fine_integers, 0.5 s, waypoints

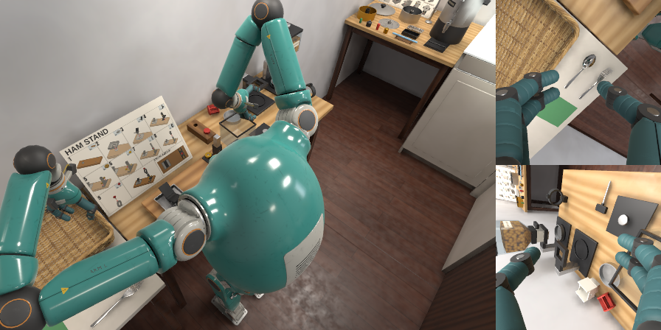R 310 -357 248, 5 -80 -59, -26 56 -78, 90, tips 0 -54 146, 12 53 147, -12 53 147. L 294 384 303, 1 -1 -100, -79 -61 0, 44, tips 0 31 146, 12 -30 147, -12 -30 147. Base. Camera -301 387 1059, 40 -47 -79, -73 -68 4
31007,-35660,24766,3941,-27109,13776,9037,0,-5438,14553,1151,5326,14692,-1152,5292,14675,29396,38396,30260,28152,-13889,118,4408,0,3105,14563,1151,-3018,14651,-1152,-3007,14668,0,0,0

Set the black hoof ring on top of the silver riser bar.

31047,-44746,24780,-3389,-30513,11027,9065,0,-5463,14550,1152,5365,14688,-1151,5276,14664,29452,38332,30339,28168,-13902,117,4391,0,3102,14569,1152,-3041,14650,-1152,-3001,14702,3,5,0
